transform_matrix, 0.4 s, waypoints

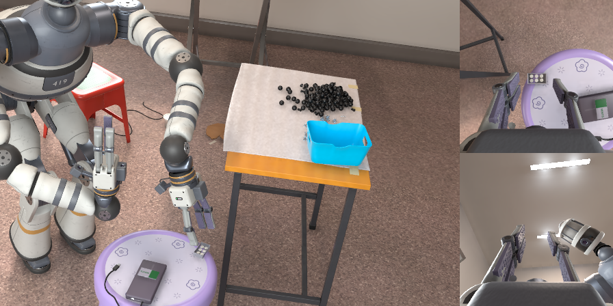R 459 -74 757, 0 0 100, -77 64 0, 42. L 636 86 502, 32 17 -93, 46 -89 0, 62. Camera 1564 -728 1552, -61 58 -55, 64 76 10
right matrix: 0.637 -0.771 -0.002 0.459 0.771 0.637 0.001 -0.074 0.001 -0.002 1.000 0.757; gripper: 0.042
left matrix: 0.830 0.458 0.319 0.636 0.427 -0.889 0.165 0.086 0.360 -0.001 -0.933 0.502; gripper: 0.062

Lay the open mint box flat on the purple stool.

right matrix: 0.637 -0.771 -0.001 0.459 0.771 0.637 0.001 -0.074 0.000 -0.001 1.000 0.757
left matrix: 0.832 0.458 0.312 0.590 0.431 -0.889 0.157 0.064 0.349 0.004 -0.937 0.546
